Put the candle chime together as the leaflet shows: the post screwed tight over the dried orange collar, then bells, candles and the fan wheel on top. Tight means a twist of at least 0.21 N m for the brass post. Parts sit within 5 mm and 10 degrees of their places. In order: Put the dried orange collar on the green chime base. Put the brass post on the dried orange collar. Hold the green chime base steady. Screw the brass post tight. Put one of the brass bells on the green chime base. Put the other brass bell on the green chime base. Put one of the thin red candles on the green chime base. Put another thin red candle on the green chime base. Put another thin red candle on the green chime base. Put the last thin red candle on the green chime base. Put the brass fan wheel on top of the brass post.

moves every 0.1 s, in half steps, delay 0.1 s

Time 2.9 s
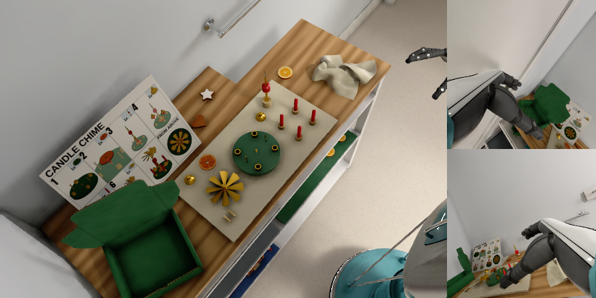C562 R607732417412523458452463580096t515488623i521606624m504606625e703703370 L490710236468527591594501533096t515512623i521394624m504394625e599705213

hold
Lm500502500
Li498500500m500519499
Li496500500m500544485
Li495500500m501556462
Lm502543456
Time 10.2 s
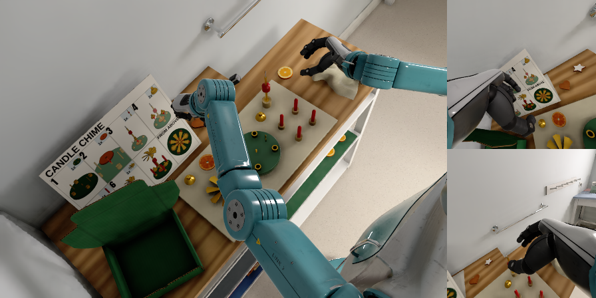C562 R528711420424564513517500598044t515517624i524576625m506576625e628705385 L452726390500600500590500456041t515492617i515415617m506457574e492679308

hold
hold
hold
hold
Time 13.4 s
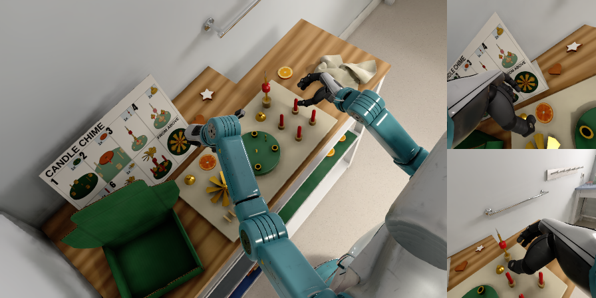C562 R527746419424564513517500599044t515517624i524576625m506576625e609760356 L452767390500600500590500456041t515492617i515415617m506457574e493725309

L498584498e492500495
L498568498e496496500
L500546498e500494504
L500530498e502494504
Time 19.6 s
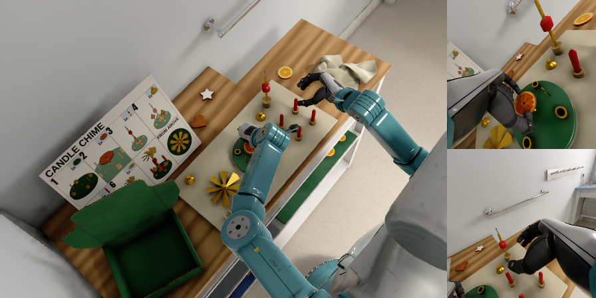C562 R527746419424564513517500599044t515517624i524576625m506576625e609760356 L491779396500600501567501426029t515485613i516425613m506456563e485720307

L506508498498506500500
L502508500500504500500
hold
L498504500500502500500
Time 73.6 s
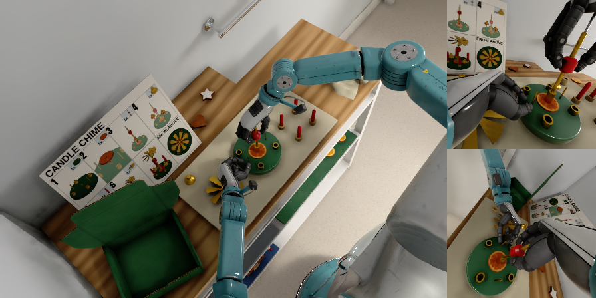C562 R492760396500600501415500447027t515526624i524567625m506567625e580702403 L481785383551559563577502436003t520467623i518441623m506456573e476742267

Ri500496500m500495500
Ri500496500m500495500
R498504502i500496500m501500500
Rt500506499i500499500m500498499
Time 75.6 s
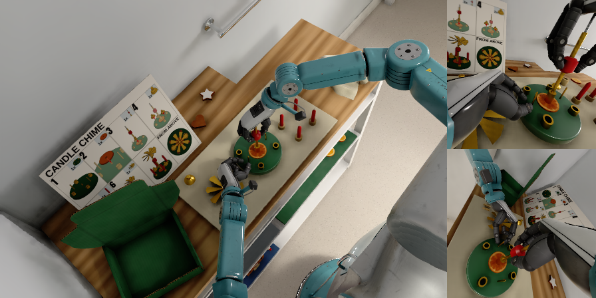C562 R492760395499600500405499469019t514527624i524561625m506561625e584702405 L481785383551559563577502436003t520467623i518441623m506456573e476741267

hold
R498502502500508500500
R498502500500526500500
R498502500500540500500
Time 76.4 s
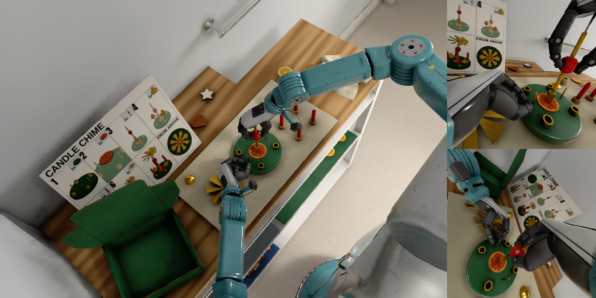C562 R492760396499600500400499501019t514527624i524561625m508562625e586699406 L481785383551559563576502436003t520467623i518441623m506456573e476741267

R496502500500546500500t507533486e490498497
R496502500500536500500
R496502500500520500500
hold
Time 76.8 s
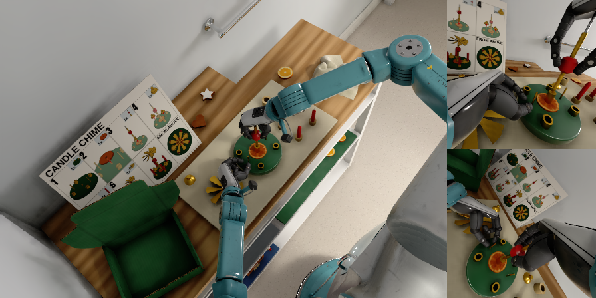C562 R492760396499600501405499532019t514527624i524561625m508562625e585699405 L481785383551559563576502436003t520467623i518441623m506456573e476741267

hold
R496502500498518500500t509533487m497482491
R496502500498534500500
R496502500500542500500
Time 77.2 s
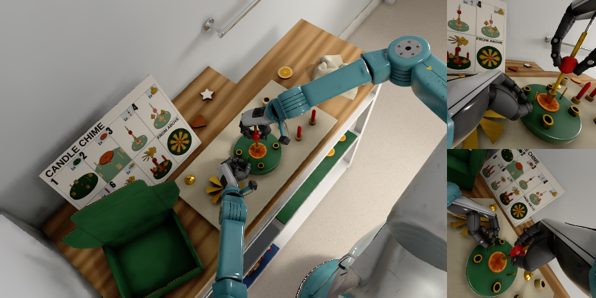C562 R492760396499600500407499538019t514527624i524561625m507562625e584699405 L481785383551559563576502436003t520467623i518441623m506456573e476741267

R496502502500544500500m501484492
R496502502500544500500e473502486
R496502502500542500500
R496502500500528500500
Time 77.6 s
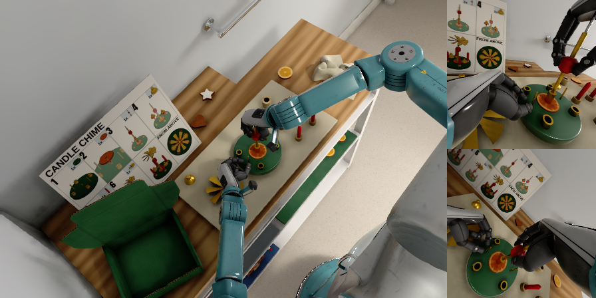C562 R492760396499600500425499566019t513527624i525561625m506561625e579701402 L481785383551559563576502436003t520467623i518441623m506456573e476741267

hold
hold
R496502502500514498500
R494502502500526498500t512533487m499483492
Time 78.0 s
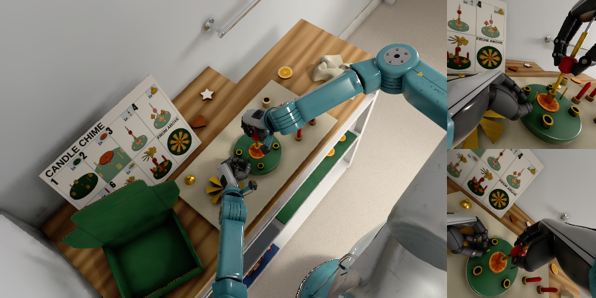C562 R492760395499600501431499572019t512528624i525561625m506562625e578701402 L481785383551559563576502436003t520467623i518441623m506456573e476741267

R494502502500532500500
R496502502500532500500
R496502502500522500500
hold
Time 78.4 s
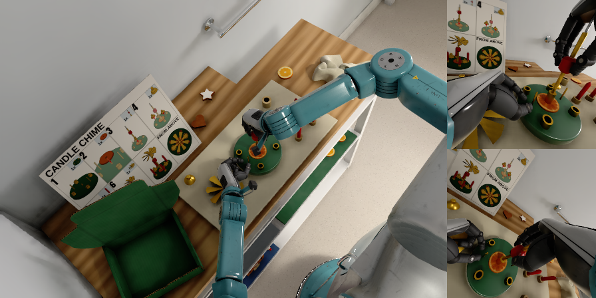C562 R492760395500600501447499585019t512528624i525560625m506562625e573702399 L481785383551559563576502436003t520466623i518441623m506456573e476741267

Rt514533486
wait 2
Rt508518495i498493497m500491496
R496500502t499500500i500499500m500499500
Rt500499500i500501500m500501500
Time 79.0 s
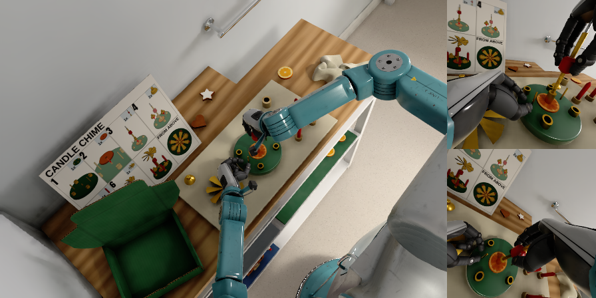C562 R492760395500600501448499586019t512527624i525561625m506562625e573702399 L481785383551559563576502436003t520466623i518441623m506456573e476741267

Rt500499500i500502500m500501500
Rt501499500i500502500m500502500
Rt501498500i500503500m500502500
Rt503493500i500509500m500510499
Rt503494500i499509500m500511499
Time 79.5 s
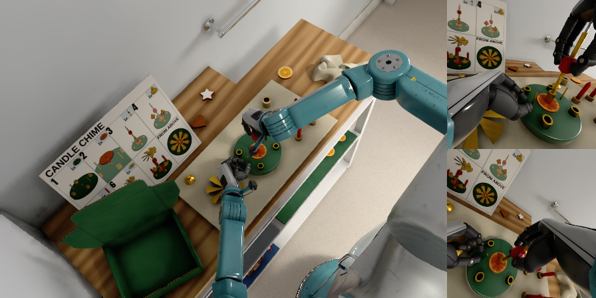C562 R492760395500600501449499586026t511524624i525564625m506565626e573702398 L481785383551559563576502436003t520466623i518441623m506456573e476741267

Rt503497500m500507499
Rm500502500
hold
hold
hold
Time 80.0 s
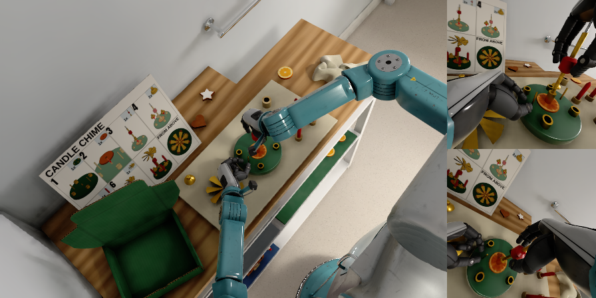C562 R492760395500600501449499586039t515520624i524573625m506574625e573702398 L481785383551559563576502436003t520466623i518441623m506456573e476741267

Ri500501500
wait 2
R498492502 L497532486
R498478502 L491520481
R496458502e500472506 L480502469
R496442500e498462506 L467486460492496500500
R498432498 L466476462496488500500
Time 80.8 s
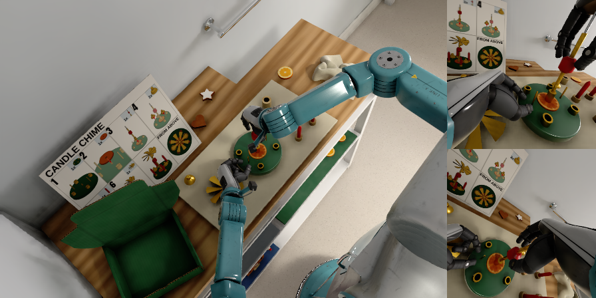C562 R492755396500600501449499586039t515520624i524573625m506574625e573699399 L480785381551560561576501435008t518470624i517437625m506456573e475740265

R500432500 L472474476500482500500t499502500i499498500m500500501
R502432502 L477488483500472500500
R502436502498500500500 L473498490500464500500
R506450504496504506500 L473504490500460498500
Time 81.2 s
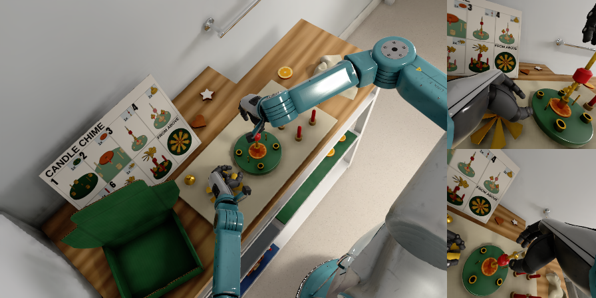C562 R491741396500600501449499586039t515520624i524573625m506574625e573692400 L473780375543561566584500446013t515473624i516433625m506456574e476743257

R515466509497508512500 L473504492500460500500e558544502
R527490514495514520500e542502523 L475504492500458500500e559538508
R533510516494518526500 L477504491500458500500
R537520518492520531500 L477504491500458500500
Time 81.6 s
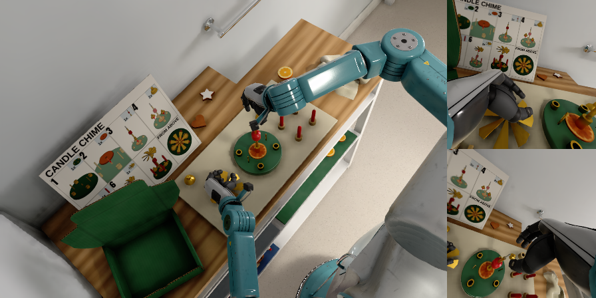C562 R494733397491600498454497589039t515520624i524573625m506574625e578690403 L467781373523561576596499472014t515474624i515433625m506456574e488752257

R537522518492520533500 L478504493500460500500
R537522520492520533500 L476504494500460500500e544516529
R537524518492520533500 L476504496500460500500e522506531
R537524518492520533500 L478504495500458500500e504496534
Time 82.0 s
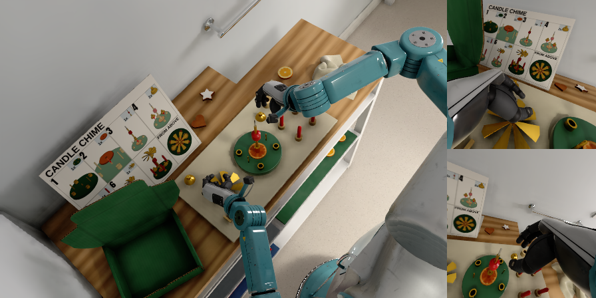C562 R501737401468595496469493595039t515520624i524573625m506574625e592696408 L461781372500561579600499501014t515474624i515433625m506456574e499757262

R537524518492520531500 L478504495500460500500e494490536
R537524518490520531500 L476502496500460500500e496490538
R537524518492520533500 L476502496500460500500e509492546
R537524518492520533500 L476504496500460500500
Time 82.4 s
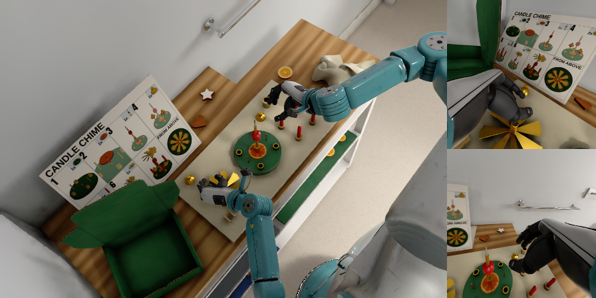C562 R508741405446584497485494599039t515520624i524573625m506574625e605704410 L455782370477561576596498530014t515474624i515433625m506456574e499756269

R535522516492520531500 L476504496500460498500
R531520514494518526500 L476504496500460498500
R525518510495514522500 L476502496498462500500
R516514507497510516500 L480502497498466500500e499476552
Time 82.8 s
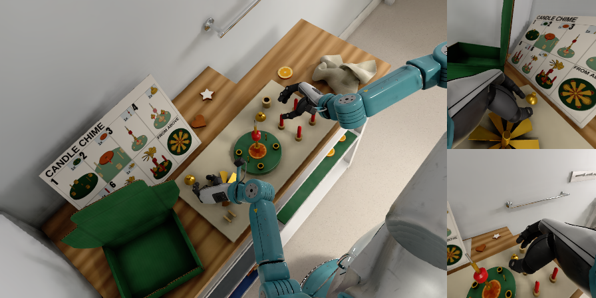C562 R515746409427569502501498600039t515520624i524573625m506574625e618712408 L448783369455561565581497559014t515474624i515433625m506456574e504753283

R510508505497506510500 L484502497500470500500e487474543
L486502499500480500500e486478531
L492502499500488498500e491486519
hold
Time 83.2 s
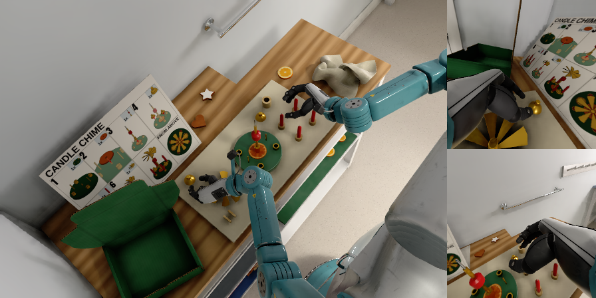C562 R517747410423564503505500600039t515520624i524573625m506574625e620713407 L444783368443561556569498572014t515474624i515433625m506456574e502748290

L500500500500498500500
hold
hold
hold
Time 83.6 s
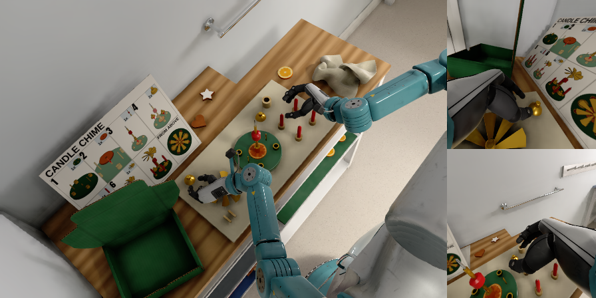C562 R517747410423564503505500600039t515520624i524573625m506574625e620713407 L444783368443561555568498574014t515474624i515433625m506456574e502748290

hold
hold
R502498498
hold
R502500498
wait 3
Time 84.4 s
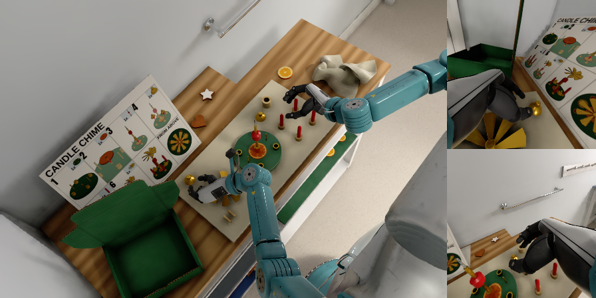C562 R517747409423564503505500600039t515520624i524573625m506574625e620713407 L444783368443561555568498574014t515474624i515433625m506456574e502748290

Ri499501501m500499500
Rt500494501i498509502m500490495
Rt500483502i496518502m499475479
Rt501476501i495525500m499473464
Rt501474498i495522497m501481459
Ri495514497m501493473
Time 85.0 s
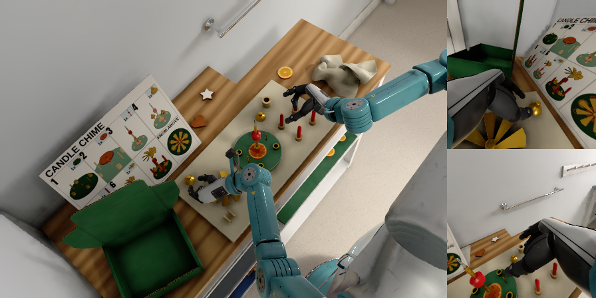C562 R517747409423564503505500600056t515500626i520596627m505547597e620713407 L444783368443561555568498574014t515474624i515433625m506456574e502748290

Rm501499485
Rm500500494
Ri499502499m500500496
hold
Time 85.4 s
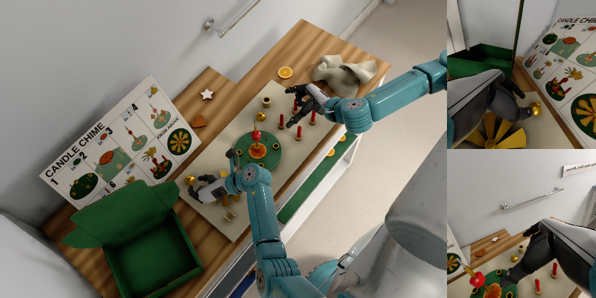C562 R517747409423564503505500600071t515488623i516605624m506544575e620713407 L444783368443561555568498574014t515474624i515433625m506456574e502748290

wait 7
L496500502
L494498506500500502500e488492507
L491496513500500504500e485486511
L485496515500500504500e485482517
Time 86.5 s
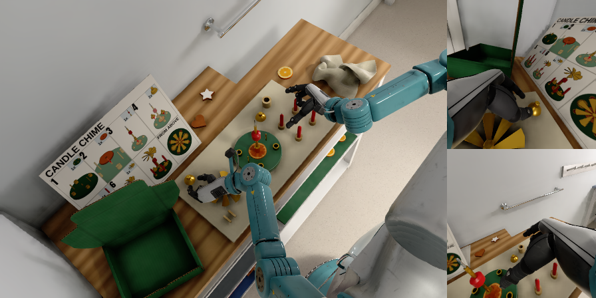C562 R517747409423564503505500600072t515488623i515606624m506544574e620713407 L443783368442561555568498574014t515474624i515433625m506456574e501748291

L483500519500502504500e489480521
L483506519e492478525
L485514517e496478526
L487516513t500498500i500502500e498478524
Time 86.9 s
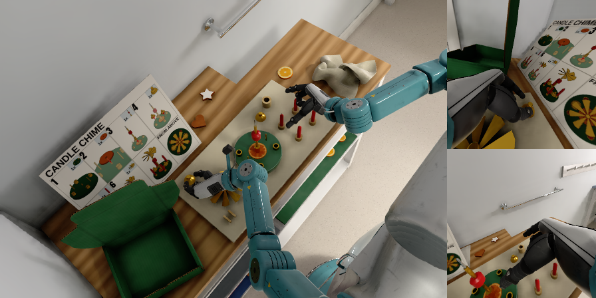C562 R517747409423564504505500600072t515488623i515606624m506544574e620713407 L440783372441559555568500573014t515474624i515433625m506456574e498742296

L491512509500500500500t500496500i500504500e497482518
L492508506e497488512
Lt500496500i500504500e496496506
Lt500497500i500504500
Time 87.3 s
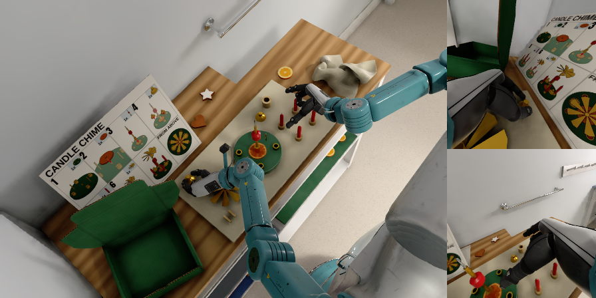C562 R517747409423564503505500600072t515488623i515606624m506544574e620713407 L438786374441559555568500573009t515470624i516436625m506456574e498739299

Lt500497500i500504500
Lt500497500i500504500
Lt500497500i501504500
Lt500497500i501505500
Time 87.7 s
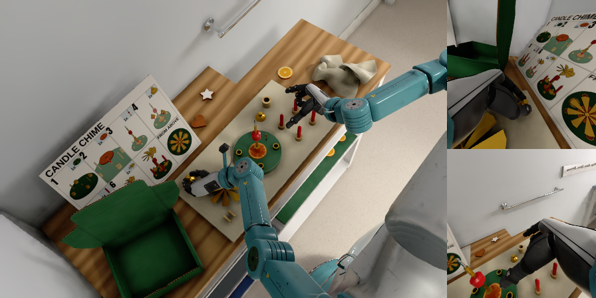C562 R517747409423564503505500600072t515488623i515606624m506544574e620713407 L438786374441559555568500573004t515467624i516440625m506456574e498739299

Lt499500500i500501500
Lt500496499i500505498m500500499
Lt501492497i501508496m500500497
Lt501490497i501509497
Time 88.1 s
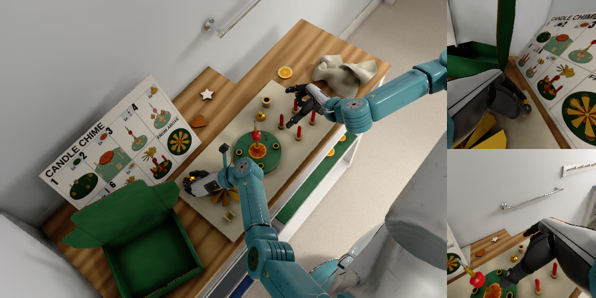C562 R517747409423564503505500600072t515488623i515606624m506544574e620713407 L438786374441559555568500573002t515467624i516442625m506456574e498739299

Lt501490497i501509497m500500497
Lm500500497
L500500500m500500497
Lm500500497
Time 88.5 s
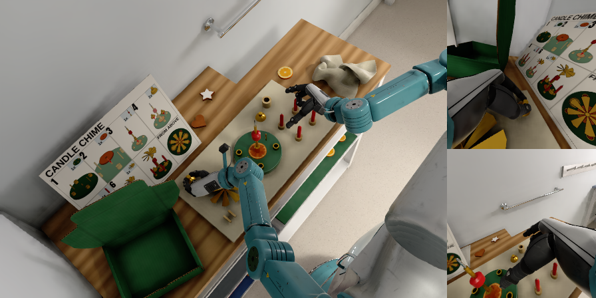C562 R517747409423564503505500600072t515488623i515606624m506544574e620713407 L438786374441559555568500573001t515466624i516443625m506456570e498739299

hold
Lm500500497
hold
hold
Lm500500497
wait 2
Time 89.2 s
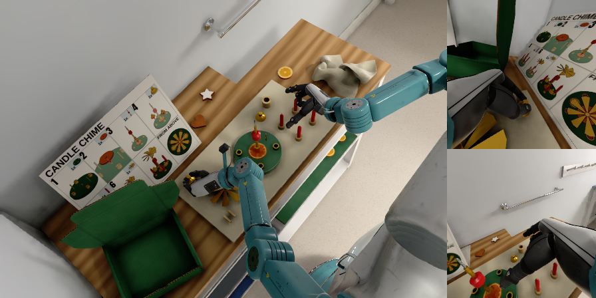C562 R517747409423564503505500600072t515488623i515606624m506544574e620713407 L438786374441559555568500573002t515466624i516443625m507456564e498739299

L500494500
L500486500
L504476500500502500500e485502485
L512468501500508500500
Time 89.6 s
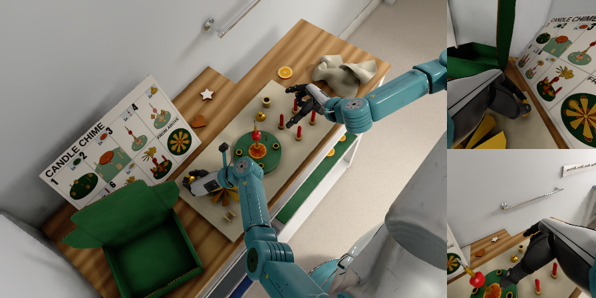C562 R517747409423564503505500600072t515488623i515606624m506544574e620713407 L438784374441559555568500573001t515466624i516443625m507456564e497740299

L526468504500516500500
L541476509500526500500
L553480511500534500500
L559482510500538500500
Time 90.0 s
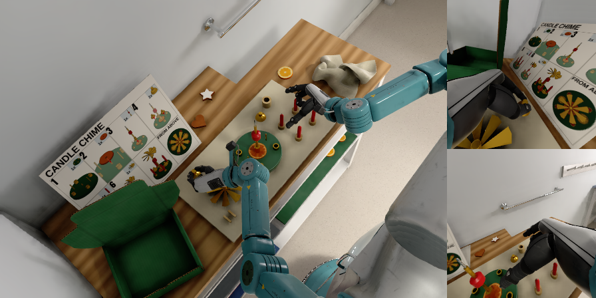C562 R517747409423564503505500600072t515488623i515606624m506544574e620713407 L446777376452559565580500560001t515466624i516443625m507456564e493744289

L561482512500540500500
L561482512500540500500e481510459
L561484512500540500500e480506463
L561484512500540500500e482504467
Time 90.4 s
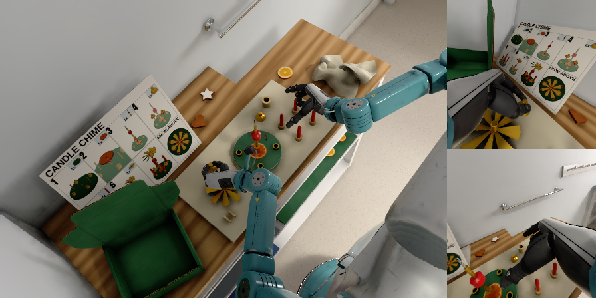C562 R517747409423564503505500600072t515488623i515606624m506544574e620713407 L458774379469559574592500538001t515466624i516443625m507456564e491747282

L561484514500540500500e484502471
L561482514502538500500e482498475
L561482514502538500500
L557482514500540500500
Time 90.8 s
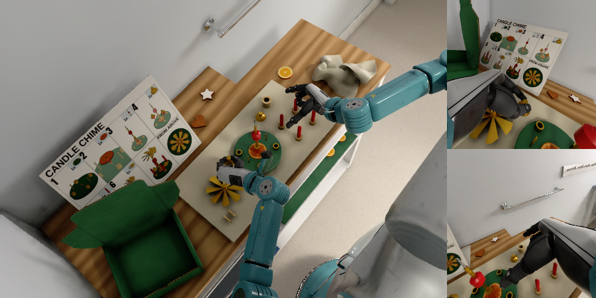C562 R517747409423564503505500600072t515488623i515606624m506544574e620713407 L472770382491559580599500511001t515466624i516443625m507456564e487747276

L551486513500538500500
L543490511500534500500
L526498506500526500500
L512504503500522500500
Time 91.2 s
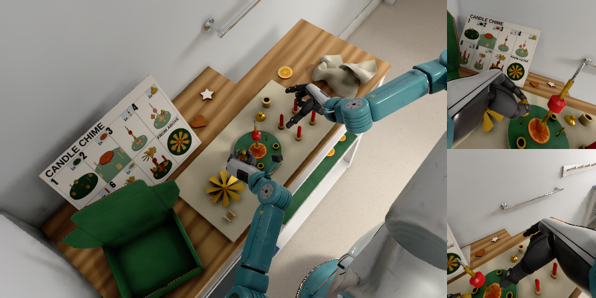C562 R517747409423564503505500600072t515488623i515606624m506544574e620713407 L483768385512559580599500485001t515466624i516443625m507456564e484746273

L502506502500516500500
L498506500500512498500e482488493
L498506500500508498500
L500504500500506500500
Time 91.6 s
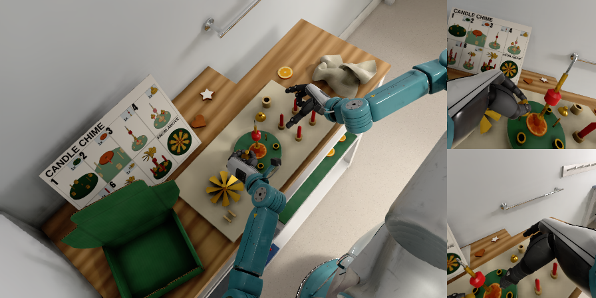C562 R517747409423564503505500600072t515488623i515606624m506544574e620713407 L484769385521559578597500474001t515466624i516443625m507456564e480744270

hold
L500500500
Lt502490497i501508497m500499499
hold
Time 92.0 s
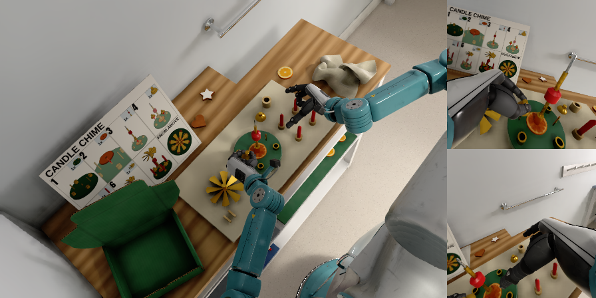C562 R517747409423564503505500600072t515488623i515606624m506544574e620713407 L484769385522559578596500472001t515465624i516443625m507455563e480744270

hold
hold
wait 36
L502502500
L502504502
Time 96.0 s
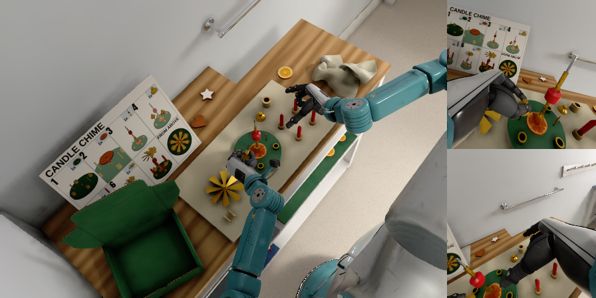C562 R517747409423564503505500600072t515488623i515606624m506544574e620713407 L484770385522559578596500472002t516465624i516442625m507455563e480744270

L502508502
L500510500
L500512500
L500512500
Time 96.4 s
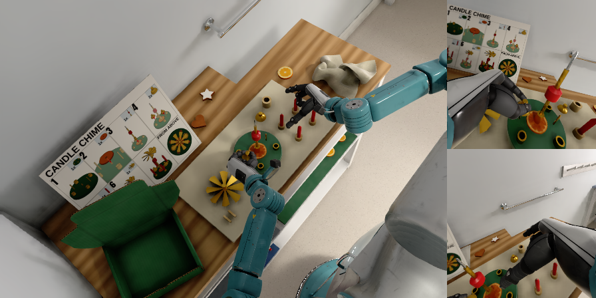C562 R517747409423564503505500600072t515488623i515606624m506544574e620713407 L484771385522559578596500472002t516465624i516442625m507455563e481744270

L500512500
L500512500
L500512500
L500512500
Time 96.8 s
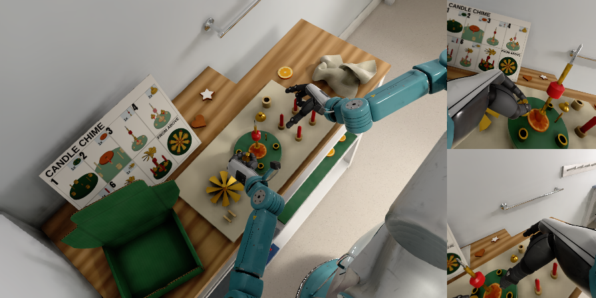C562 R517747409423564503505500600072t515488623i515606624m506544574e620713407 L485774385522559578596500472002t516465624i516442625m507455563e482745270

L500510500
L500510498
L500508498
L500506500
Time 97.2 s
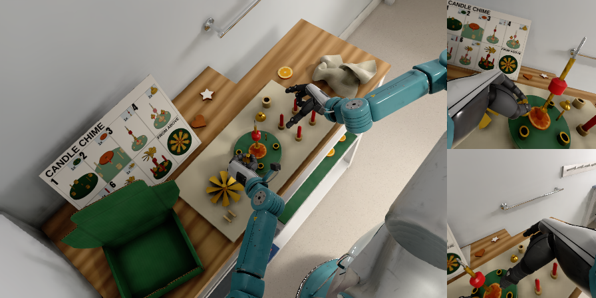C562 R517747409423564503505500600072t515488623i515606624m506544574e620713407 L485776385522559578596500472002t516465624i516442625m507455563e482746270

hold
hold
hold
hold
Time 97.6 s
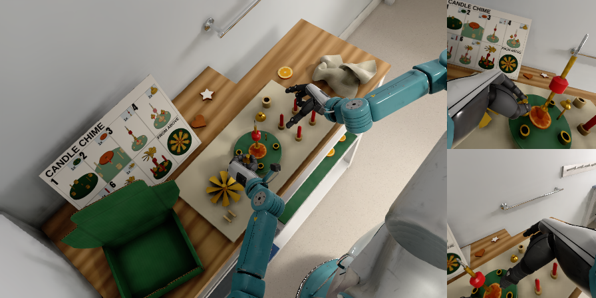C562 R517747409423564503505500600072t515488623i515606624m506544574e620713407 L485776385522559578596500472002t516465624i516443625m507455563e483746270

hold
hold
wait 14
R498502504t500506501i500492502 Lt500492498i501507498
R497506508500496498500t500512501i500486502 Lt500497499i500503499
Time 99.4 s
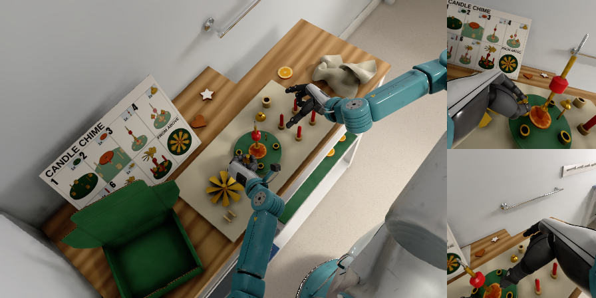C562 R517747409423564503505500600071t515488623i515605624m506544574e620713407 L485776385522559578596500472002t516465624i516442625m507455563e483746270

R491510517502492494500t500515501i500483501 L500498500t500501500i500499500
R488516525501490492500t500513500i500487500 Li500500499
R484522531501486490500t500512500i500489500e494486504 L498494496i500499500
R482526535503484486500t500513500i500487500e492482506 L495488490t500501500i500499500
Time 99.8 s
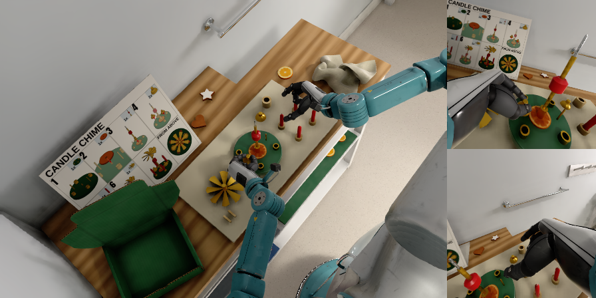C562 R515750413426567499499500600046t516504624i515587625m506544574e620712408 L485776385522559578596500472004t516467624i516441625m507455563e483746270

R480526537503482486500t500514500i500488500 L493478478500498500500t500504500i499496500
R478526537503482486500t500511500i500488500 L488470471498498500500t500508500i499492500m500502503e477488477
R480526537503482486500t500509500i500493500 L484462463496496500500t500506500m500501503e470482474
R480526539503482486500t500508500i500495500 L479456459494492500500i500496500m500501508e472482474
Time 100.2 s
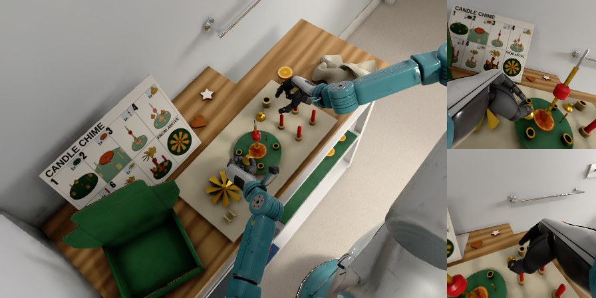C562 R511756421434575492486498599024t515519624i515573625m506544574e618709409 L483771380521560577596500474011t516472624i515435625m507456564e480745266

R480528539503484486500t500498500i500498500 L479458459494490502500m500500504e477484477
R478526537503484488500t500506498i501489498m500500499 L482464465494492502500t499500500e481486481
R480528533501484488500t500501500i500498500m500500501 L486474475494494500500m499500502
R482526531501484488500t500507499i500494499m501500500 L491484485
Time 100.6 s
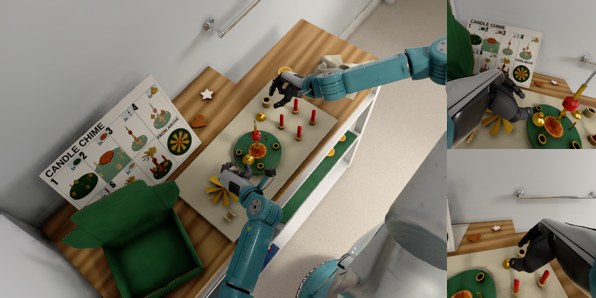C562 R507762429445582485472498596014t515525624i516564625m506543574e611707410 L478762371515564576598500480014t515474624i515433625m507456569e474741261

R484524525503486490500t501518496i502486496m500500498 L496494494
R485524519503488492500t500499500i500501500m500501500 L498498498m500500502
R487524511501490492500t500497501i499506501m500500501 L500500500m500500502
R488524505501492492500 Lm500500502
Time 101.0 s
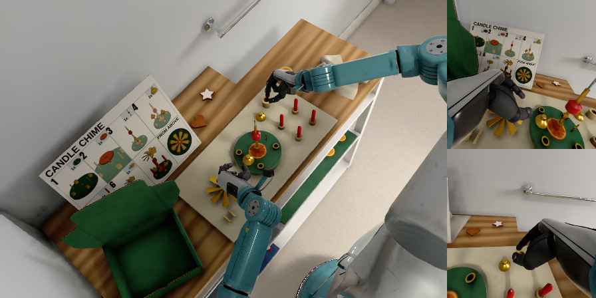C562 R504767433451585482463499593005t516532623i517560624m506544573e607706409 L477762370515564575598500481014t515474624i515433625m506457571e473740260

R488520501502494494500 Lm500500502
R492520499502496496500 Lm500500502
R494518496500496498500
R494516496500496498500
